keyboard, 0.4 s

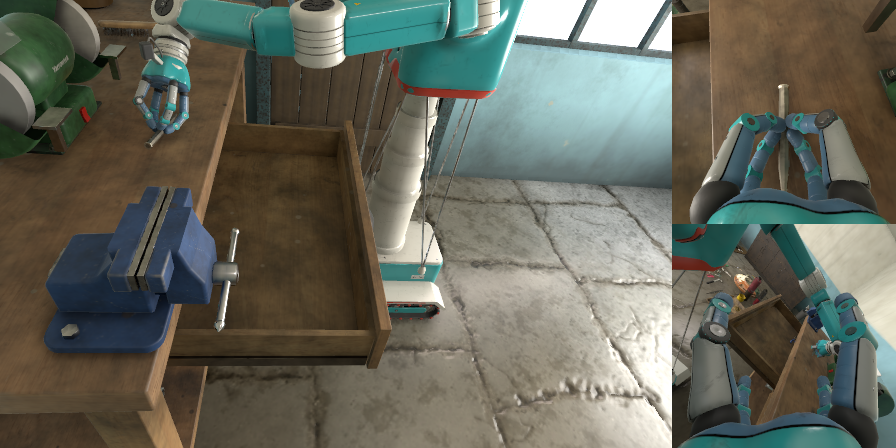R -71 253 1169, 29 19 -94, -95 0 -30, 126, tips 0 -73 123, 72 0 123, 0 72 123, -72 0 123. L -286 415 684, -6 73 -69, -76 -48 -44, 12, tips 0 11 119, 6 0 118, 0 -13 121, -13 0 121. Camera 609, 8 67 74, 99 -12 0

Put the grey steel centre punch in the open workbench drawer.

L> r20 x12
